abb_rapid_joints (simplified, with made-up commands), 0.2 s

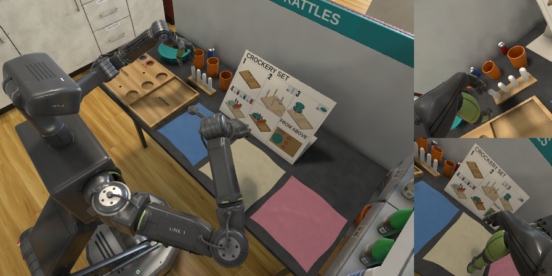R joints 86 62 -59 121 -106 91 -132, 452 -239 1009, 0 0 -100, 99 12 0, 96, tips 15 -12 123, 21 106 124, 4 106 125, -13 107 122, -28 104 102. L joints 70 33 -41 78 43 -90 28, 638 257 946, -1 0 -100, -100 -7 1, 41, tips 15 -19 124, 24 -75 125, 6 -76 125, -10 -40 66, -21 -39 60. Torso joints 324. Base. Camera 68 -571 1753, 37 44 -82, 76 -65 0
T_ROB_R: MoveAbsJ [85.6,61.7,-58.5,121.0,-106.1,90.9,-132.0], v10, fine, tool0;
T_ROB_R: g_MoveTo 96.0;
T_ROB_R: Set_thumb [14.9,-12.0,123.1];
T_ROB_R: Set_index [21.1,105.7,124.2];
T_ROB_R: Set_middle [4.0,106.3,125.3];
T_ROB_R: Set_ring [-12.5,106.7,121.6];
T_ROB_R: Set_little [-28.2,104.4,102.2];
T_ROB_L: MoveAbsJ [69.8,32.6,-40.9,78.1,42.5,-89.6,28.5], v10, fine, tool0;
T_ROB_L: g_MoveTo 40.9;
T_ROB_L: Set_thumb [15.1,-19.4,124.3];
T_ROB_L: Set_index [23.7,-75.0,125.4];
T_ROB_L: Set_middle [6.3,-75.5,125.2];
T_ROB_L: Set_ring [-10.1,-40.3,65.8];
T_ROB_L: Set_little [-21.0,-38.8,59.5];
Set_torso [324.3];
Set_base [0.0,0.0,0.0];

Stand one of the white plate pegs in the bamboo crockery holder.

T_ROB_R: MoveAbsJ [83.3,69.4,-56.5,123.6,-102.2,87.4,-136.8], v200, fine, tool0;
T_ROB_L: MoveAbsJ [71.2,29.5,-41.8,71.0,40.9,-85.6,26.2], v150, fine, tool0;
T_ROB_L: g_MoveTo 43.5;
T_ROB_L: Set_thumb [15.2,-18.4,124.4];
T_ROB_L: Set_index [23.7,-76.4,125.4];
T_ROB_L: Set_middle [6.3,-75.7,125.3];
T_ROB_L: Set_ring [-10.2,-40.5,65.8];
T_ROB_L: Set_little [-20.7,-38.8,59.8];
